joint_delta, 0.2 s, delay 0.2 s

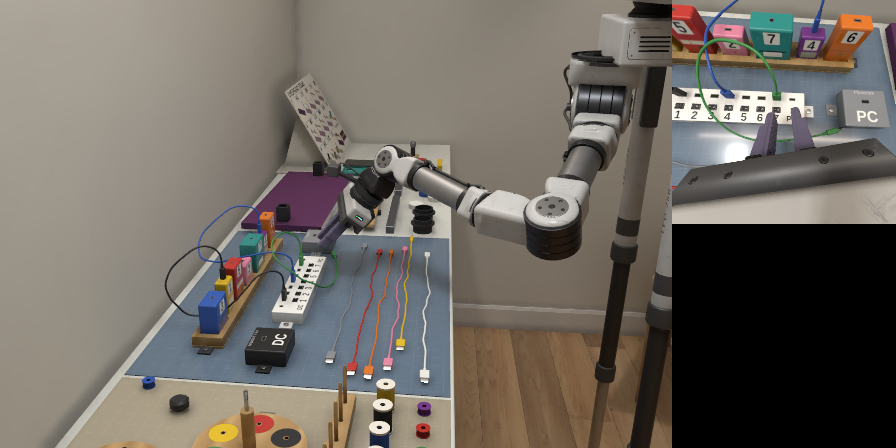R joints -74 67 93 119 -40 -69 -63, 789 83 843, 66 -1 -75, 20 -96 19, 20. Torso joints 631. Base. Camera 551 1435 1381, 15 -93 -34, -99 -15 -2

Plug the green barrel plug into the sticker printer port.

R547480411471360389357500 B500500500
